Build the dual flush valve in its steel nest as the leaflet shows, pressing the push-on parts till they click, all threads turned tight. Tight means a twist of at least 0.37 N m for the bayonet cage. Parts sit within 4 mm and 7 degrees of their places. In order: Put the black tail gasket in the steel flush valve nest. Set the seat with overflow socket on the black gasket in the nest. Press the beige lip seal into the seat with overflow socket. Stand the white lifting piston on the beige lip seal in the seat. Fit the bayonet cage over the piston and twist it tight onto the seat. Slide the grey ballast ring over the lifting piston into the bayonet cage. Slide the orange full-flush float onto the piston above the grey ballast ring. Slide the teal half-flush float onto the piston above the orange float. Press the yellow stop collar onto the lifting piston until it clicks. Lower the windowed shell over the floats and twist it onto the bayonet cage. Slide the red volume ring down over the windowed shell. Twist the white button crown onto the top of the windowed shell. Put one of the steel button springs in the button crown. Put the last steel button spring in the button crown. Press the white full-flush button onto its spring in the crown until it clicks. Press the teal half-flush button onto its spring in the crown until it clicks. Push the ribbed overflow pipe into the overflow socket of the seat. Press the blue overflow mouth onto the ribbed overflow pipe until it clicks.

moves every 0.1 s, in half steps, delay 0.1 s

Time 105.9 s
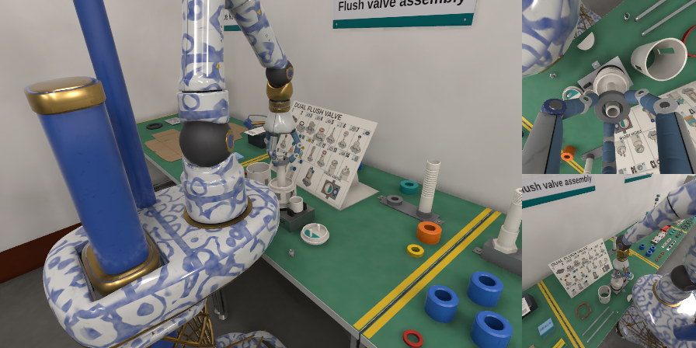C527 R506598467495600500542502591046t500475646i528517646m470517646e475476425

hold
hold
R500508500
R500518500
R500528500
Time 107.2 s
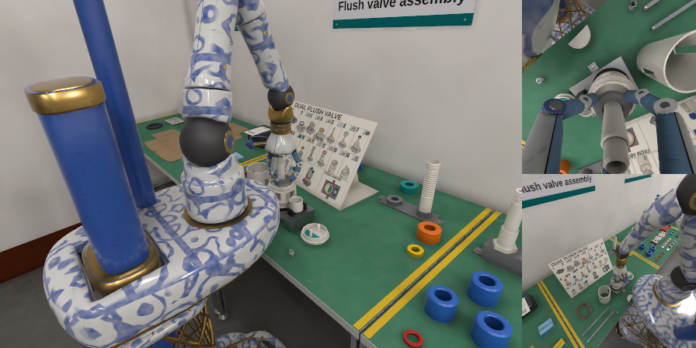C527 R506614467495600500542503591046t500475646i528517646m470518646e481482440

hold
hold
hold
Rt500509497i485493495m515493495
Rt500501500i499500500m501500500
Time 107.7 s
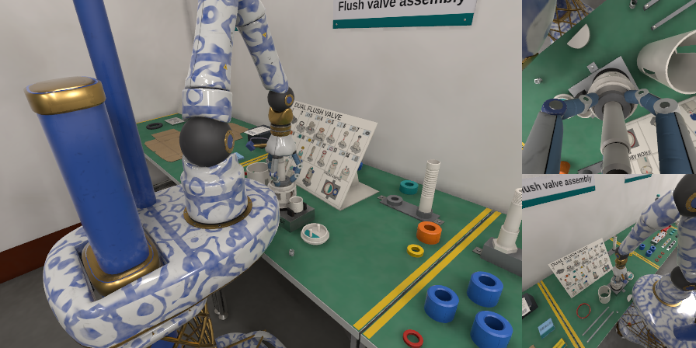C527 R506615467495600500542502591046t500475646i528517646m470518646e481482440

Rt500499500i501500500m499500500
Rt500499500i501501500m499501500
Rt500498500i501501500m498501500
Rt500498499
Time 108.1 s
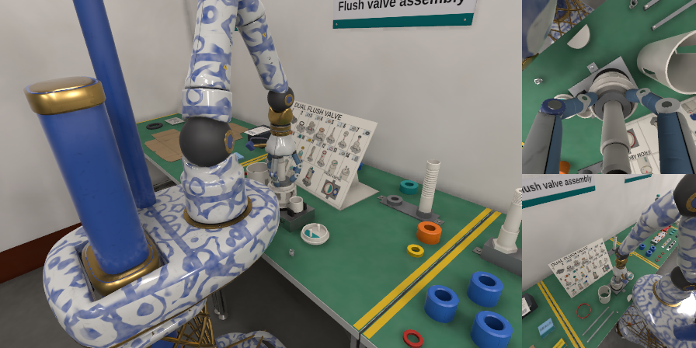C527 R506615467495600500542502591050t500472646i531518647m469518646e481482440

Rm497502500
hold
Ri500501499m496502500
Rm496502501
